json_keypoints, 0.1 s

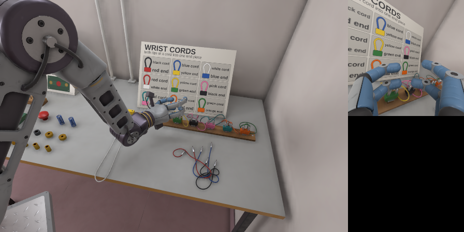R 931 267 127, 95 31 -11, 32 -85 42, 42, tips 18 -17 131, 18 41 144, -18 17 131, -18 -17 130. Camera 601 -259 622, 38 63 -67, 87 -49 3
{"arm": {"points": [817.9, 230.1, 139.9, 921.5, 293.0, 113.8, 941.4, 240.4, 140.2], "thumb": [18.4, -17.1, 130.5], "index": [18.4, 41.0, 143.9], "middle": [-18.4, 17.5, 130.8], "ring": [-18.4, -17.0, 130.4]}}

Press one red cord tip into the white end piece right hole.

{"arm": {"points": [831.0, 221.6, 161.2, 932.4, 276.9, 116.5, 953.8, 236.6, 157.3], "thumb": [18.5, -17.7, 131.3], "index": [18.4, 39.1, 139.9], "middle": [-18.4, 18.2, 130.7], "ring": [-18.4, -16.9, 130.5]}}
